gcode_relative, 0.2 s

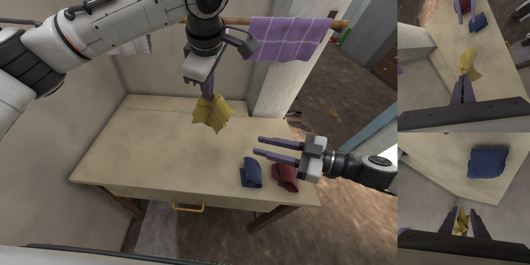R 463 -165 954, 45 83 -32, -89 42 -17, 40. L 525 18 1099, 37 -4 -93, -87 34 -36, 3. Base. Head 6 49. Camera 148 8 1358, 66 7 -75, 10 -100 0

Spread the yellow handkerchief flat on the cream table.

T1 G91 G1 X-0.3 Y-0.5 Z-1.4 A5.1 B1.4 C-0.8 S39.8
T2 G91 G1 X0.8 Y-0.5 Z5.0 A0.6 B-0.8 C-1.4 S4.5
